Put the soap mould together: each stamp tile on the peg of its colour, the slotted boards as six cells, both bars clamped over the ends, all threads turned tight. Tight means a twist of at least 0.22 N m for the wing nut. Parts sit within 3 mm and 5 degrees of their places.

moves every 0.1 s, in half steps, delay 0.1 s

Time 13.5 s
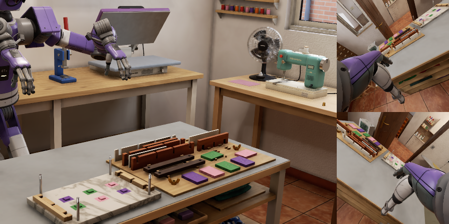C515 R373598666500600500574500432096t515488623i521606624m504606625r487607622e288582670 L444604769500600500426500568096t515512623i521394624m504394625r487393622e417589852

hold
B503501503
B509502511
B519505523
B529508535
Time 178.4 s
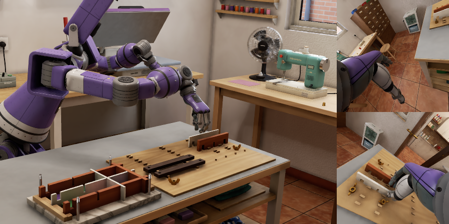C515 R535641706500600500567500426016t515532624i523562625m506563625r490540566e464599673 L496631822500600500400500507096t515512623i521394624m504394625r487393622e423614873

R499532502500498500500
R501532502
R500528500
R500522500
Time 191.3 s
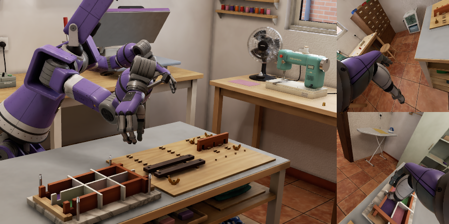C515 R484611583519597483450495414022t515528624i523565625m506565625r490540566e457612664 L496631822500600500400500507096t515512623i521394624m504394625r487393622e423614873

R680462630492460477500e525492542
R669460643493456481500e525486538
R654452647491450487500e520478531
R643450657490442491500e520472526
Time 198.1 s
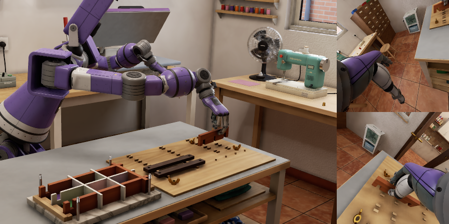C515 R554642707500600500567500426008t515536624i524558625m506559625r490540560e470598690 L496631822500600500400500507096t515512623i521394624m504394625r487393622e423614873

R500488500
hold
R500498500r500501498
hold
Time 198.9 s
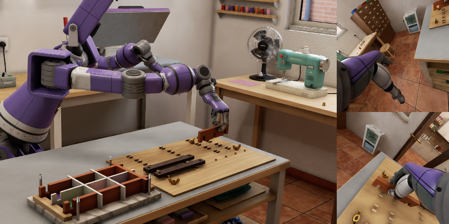C515 R554640706500600500567500426008t515536624i524558625m506559625r490542556e469596690 L495631822500600500400500507096t515512623i521394624m504394625r487393622e422614872

B477478510
B472473513
B467468515
B464466516
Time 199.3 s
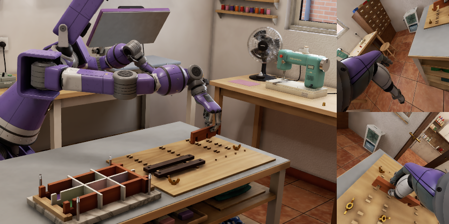C515 R544640703500600500570500428008t515536624i524558625m506559625r490542556e462596685 L482631816500600500400500503096t515512623i521394624m504394625r487393622e410614866

B461463517
B461463518
B461462518
B463464517
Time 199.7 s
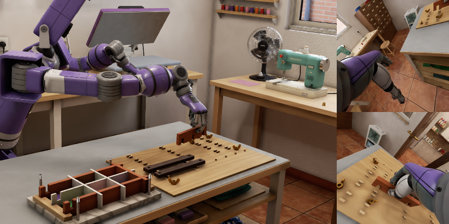C515 R530640697500600500573500432008t515536624i524558625m506559625r490542556e449596675 L462631807500600500400500498096t515512623i521394624m504394625r487393622e388614854

B465466515
B469471514
B474476512
B480482509
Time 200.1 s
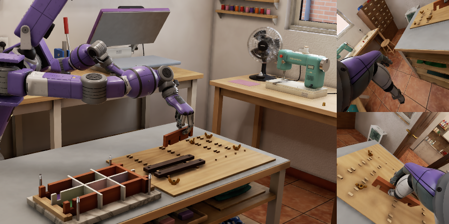C515 R517639691500600500576500435008t515536624i524558625m506559625r490542556e437596666 L444631798500600500400500494096t515512623i521394624m504394625r487393622e368614841

B486487506
B494493503
hold
hold
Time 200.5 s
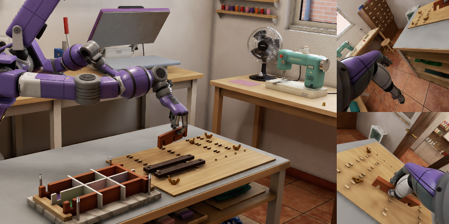C515 R513639689500600500577500436008t515536624i524558625m506559625r490542556e432596661 L439631795500600500400500492096t515512623i521394624m504394625r487393622e360614835

hold
hold
Rt502511497m500494497r500501500
hold
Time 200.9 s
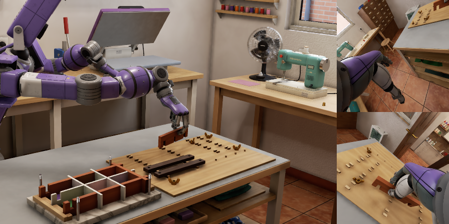C515 R513640689500600500577500436008t515536624i524558625m506559625r490542556e432596661 L439631795500600500400500493096t515512623i521394624m504394625r487393622e360614835

hold
R500480500
R497460495
R486446482500494500500
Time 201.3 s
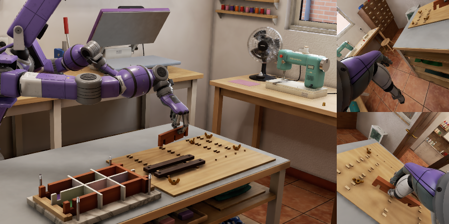C515 R514637689500600500577500436008t515536624i524558625m507559625r490543556e432595661 L439631795500600500400500493096t515512623i521394624m504394625r487393622e360614835

R472446461500486500500
R452460428499476502500
R434482402499470502500e457504349
R422494387498466501500e437508339
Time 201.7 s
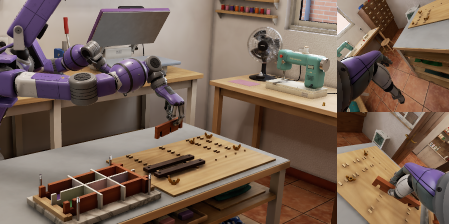C515 R506628679500600500584500446008t516536624i524558625m507559625r490543556e430592647 L439631795500600500400500493096t515512623i521394624m504394625r487393622e360614835

R421496390499464502500e424508356
R421496390499462504500e412506369
R421498388499464504500e402504383
R421496388499464502500e387500391
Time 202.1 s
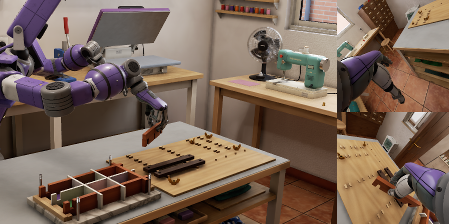C515 R490627656500600498595500469008t516536624i524558625m507559625r490543556e415594616 L439631795500600500400500493096t515512623i521394624m504394625r487393622e360614835

R421498388499464502500
R421496388498464501500
R421498388498464501500
R423496391499464502500
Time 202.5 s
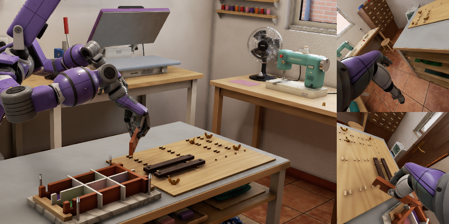C515 R474626633500600497600499494008t516536624i524558625m507559625r490543556e391594596 L439631795500600500400500493096t515512623i521394624m504394625r487393622e360613835

R423496391499464502500
R423496391499464502500
R423496389498464499500
R424496387498464499500e411490492
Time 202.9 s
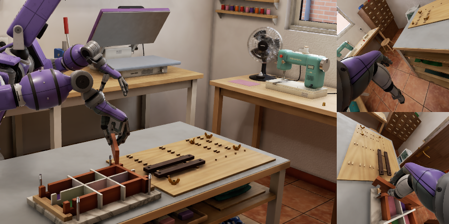C515 R458626610501600496598500520008t516536624i524558625m507559625r490543556e367591588 L439631795500600500400500493096t515512623i521394624m504394625r487393622e360613835

R423496389498464499500e428496498
R421496388498464501500e444500501
R421496388498464501500
R423498391498464499500
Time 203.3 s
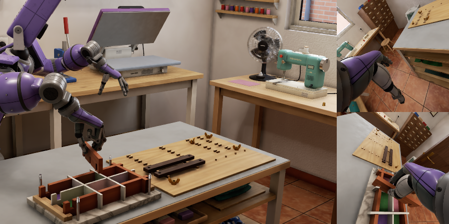C515 R442625587503600495590500544008t516536624i524558625m507559625r490543556e350589587 L439631795500600500400500493096t515512623i521394624m504394625r487393622e360614835

R424498393498462499500
R430500401498466501500
R442504417498472501500
R461514445498482501500
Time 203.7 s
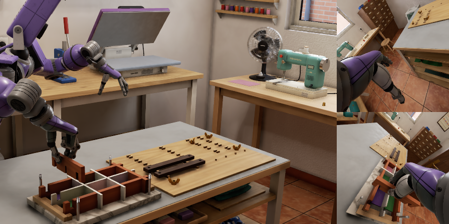C515 R428624565505600495576499565008t516536624i524558625m507559625r490543556e348589587 L439631795500600500400500493096t515512623i521394624m504394625r487393622e360614835

R484522477499490502500
R497518495
hold
R500502500498500501500
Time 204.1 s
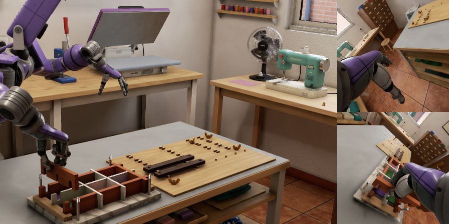C515 R424628560505600496572499569008t516536624i524558625m507559625r490543556e350590587 L439631795500600500400500493096t515512623i521394624m504394625r487393622e360614835

R500500500
hold
hold
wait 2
R501500502
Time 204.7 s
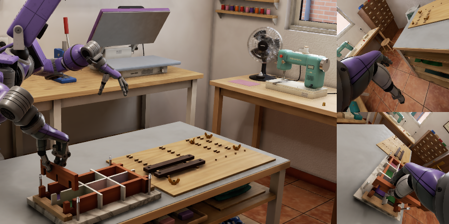C515 R424628560504600495572500569008t516536624i524558625m507559625r490543556e350589587 L439631795500600500400500493096t515512623i521394624m504394625r487393622e360614835

hold
hold
hold
R497510497502502501500
R495522495502504501500
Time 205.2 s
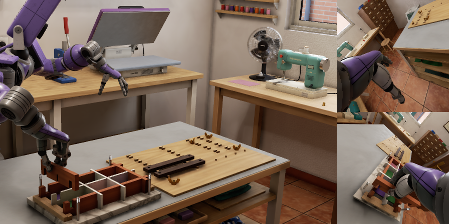C515 R424628560504600495572500569008t516536624i524558625m507559625r490543556e350589587 L439631795500600500400500493096t515512623i521394624m504394625r487393622e360614835

R497534497
R498536499
R500534500
R500528500
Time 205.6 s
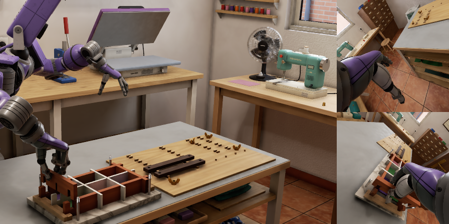C515 R424635560504600496573500568008t516536624i524558625m507559625r490543556e349590587 L439631795500600500400500493096t515512623i521394624m504394625r487393622e360614835

R500524500
R498520499
R500512500
hold
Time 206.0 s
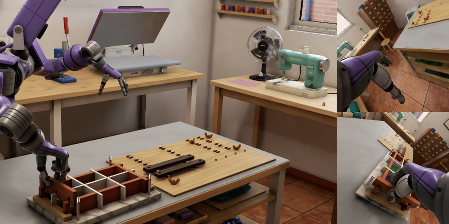C515 R424640560504600496573500568008t516536624i524558625m507559625r490543556e349590587 L439631795500600500400500493096t515512623i521394624m504394625r487393622e360614835

R500500500
hold
hold
R500504500
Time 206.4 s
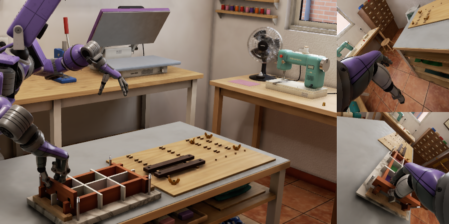C515 R424640560504600496573500568008t516536624i524558625m507559625r490543556e349590587 L439631795500600500400500493096t515512623i521394624m504394625r487393622e360614835

R500508500
R500512500501500498500
R501512498
R501512498502500501500
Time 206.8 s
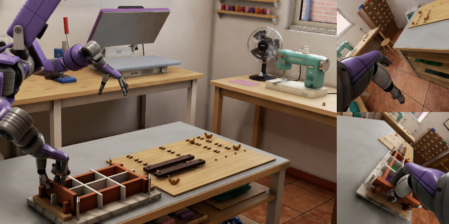C515 R424642560505600496573499568008t515536624i524558625m507559625r490543556e349590587 L439631795500600500400500493096t515512623i521394624m504394625r487393622e360614835

R502512499503500503500
R502512501
R500512500501500502500
R500512500
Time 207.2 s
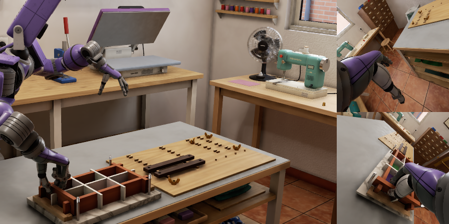C515 R424644560503600498573499568008t515536624i524558625m507559625r490543556e350591587 L439631795500600500400500493096t515512623i521394624m504394625r487393622e360614835

R501512498502500501500
R501510498
R500508500
hold
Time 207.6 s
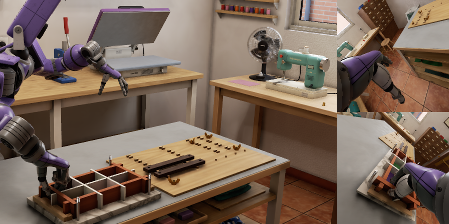C515 R424646559503600499573499568008t516536625i524558625m507559625r490543556e351591587 L439631795500600500400500493096t515512623i521394624m504394625r487393622e360614835

hold
Rt502510497i499495498m499496498
Rt501504499i500498499m500498499
Rt500499500i500501500m500501500
Ri500501500
Rt500498500i500502500m500502500
Rt500498500i500502500m500502500
Rt500495500i500504500m500505500
Rt500490500i500509500m500510500r500498505
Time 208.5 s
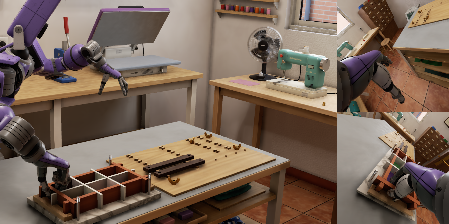C515 R424647559503600498573499568013t515533625i524561625m507561625r490543556e351591587 L439631795500600500400500493096t515512623i521394624m504394625r487393622e360614835

Rt500489500i500511500m500511500r500497506
Rm500507500r500498508
hold
Rr500500504
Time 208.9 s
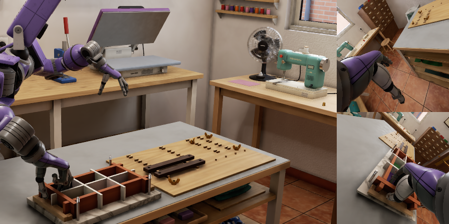C515 R424647559503600498573499568034t515522625i524571625m507572625r490540562e351591587 L439631795500600500400500493096t515512623i521394624m504394625r487393622e360614835

R500498500
R500486500
R500470500
R502446501499502502500
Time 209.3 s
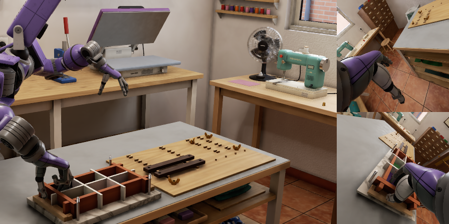C515 R424646559503600499573499568036t515521625i524572625m507572625r490540566e351591587 L439631795500600500400500493096t515512623i521394624m504394625r487393622e360614835

R505426504
R518424516500508500500e500500500
R537432529502518501500e502504501
R561458548502530501500
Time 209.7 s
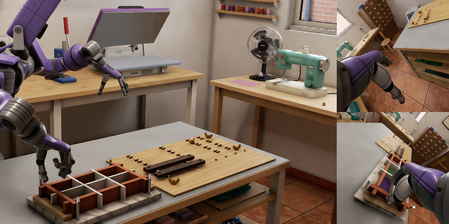C515 R425632561502600498575499566037t515521625i524572625m507572625r490540566e351590587 L439631795500600500400500492096t515512623i521394624m504394625r487393622e360614835

R583484565500540500500
R593506574500544500500
R597516577500546500500
R597518577500548500500
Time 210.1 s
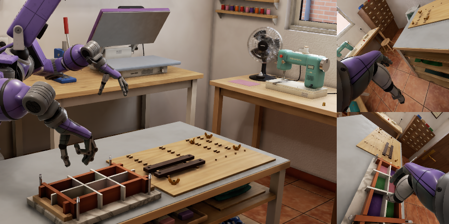C515 R441627573501600498590500544037t515521625i524572625m507572625r490540566e353590587 L439631795500600500400500492096t515512623i521394624m504394625r487393622e360614835

R598520580501548498500
R596520579501546498500
R599522582502548499500
R600520580501548498500
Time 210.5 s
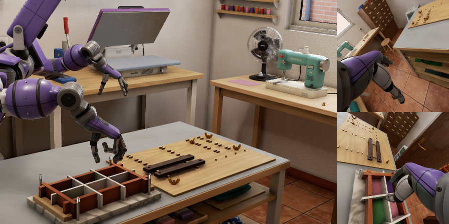C515 R460631589500600498599500512037t515521625i524573625m507572625r490540566e363591587 L439631795500600500400500492096t515512623i521394624m504394625r487393622e360614835

R599522578500548500500
R599520578500548500500e610514537
R600520580501548498500
R601518578499548498500
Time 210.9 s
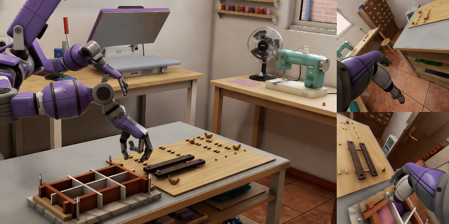C515 R480635605499600500598501478037t515521625i524573625m507572625r490540566e384595593 L439631795500600500400500492096t515512623i521394624m504394625r487393622e360614835

R597520577498548499500
R596522579500548500500
R596522579500548500500
R586524570498542499500
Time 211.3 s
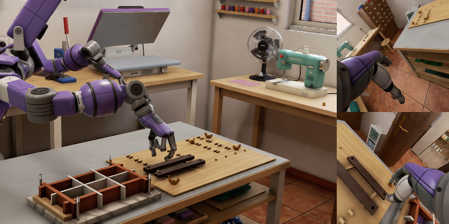C515 R501638621500600501585500447037t515521625i524573625m507572625r490540566e409597609 L439631795500600500400500492096t515512623i521394624m504394625r487393622e360614835

R576524561498536499500
R547526538498524499500
R522528519498512499500
R505524504
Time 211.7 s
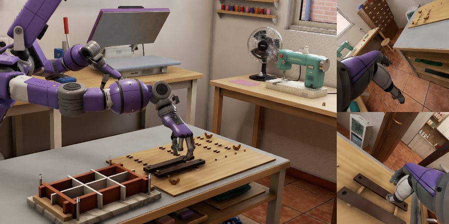C515 R516643634500600501568501427037t515521625i524573625m507572625r490540566e425598632 L439631795500600500400500492096t515512623i521394624m504394625r487393622e360614835

hold
hold
hold
hold
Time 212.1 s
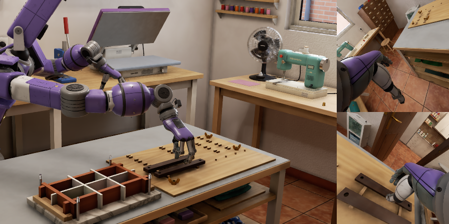C515 R516646634500600500567500426037t515521625i524573625m507572625r490540566e426599634 L439631795500600500400500493096t515512623i521394624m504394625r487393622e360614835

hold
hold
R499500498
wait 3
R499512502
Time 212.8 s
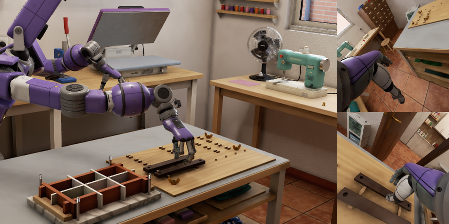C515 R516646634500600500567500426037t515521625i524573625m507572625r490540566e426599634 L439631795500600500400500493096t515512623i521394624m504394625r487393622e360614835

R499522502
R499530502
R499532502
R499528502e498506501
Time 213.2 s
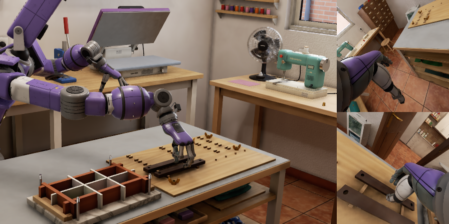C515 R516650634500600500567500426037t515521625i524573625m507572625r490540566e426601634 L439631795500600500400500493096t515512623i521394624m504394625r487393622e360614835

R500520500
R500510500
hold
hold
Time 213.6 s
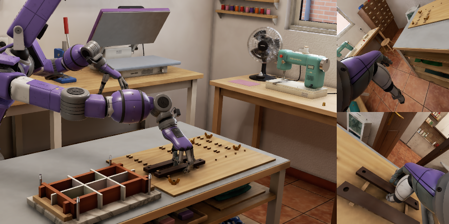C515 R516654635500600500567500426037t515521625i524573625m507572625r490540566e425602634 L439631795500600500400500493096t515512623i521394624m504394625r487393622e360614835

hold
Rt500506500i500495500m499496501
hold
Rt500506500i500495500m500495500
Rt500506500i500495500m500494500
Rt500505500i500495500m500494500
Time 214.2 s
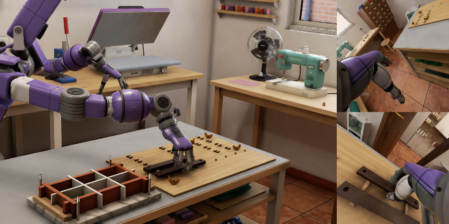C515 R516654635500600500567500426027t515526625i524568625m506568626r490540566e425602634 L439631795500600500400500493096t515512623i521394624m504394625r487393622e360614835

Rt500501500i500499500m500499500
Rt500505498i499498499m500498498
Rt501510497i499497499m500497498r500500497
Rt501513496i499495498m500495497
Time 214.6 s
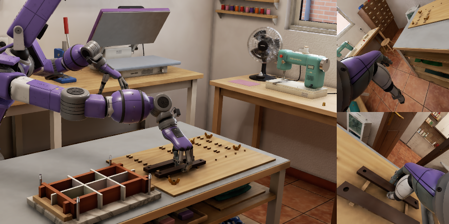C515 R516654635500600500567500426023t515528625i524566625m506566625r490540566e425602634 L439631795500600500400500493096t515512623i521394624m504394625r487393622e360614835

Rm500495498r500500497
R500490500i499494498m500494498r500500497
R500472500i499494499
R497448495r500500497
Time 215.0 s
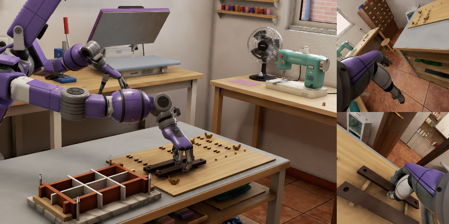C515 R516653635500600500567500426022t515529624i524566625m507566625r490540561e425602634 L439631795500600500400500493096t515512623i521394624m504394625r487393622e360614835

R490428491500496500500
R474424476499486502500r500501497
R452434457499474502500
R429452434499464502500e424484387
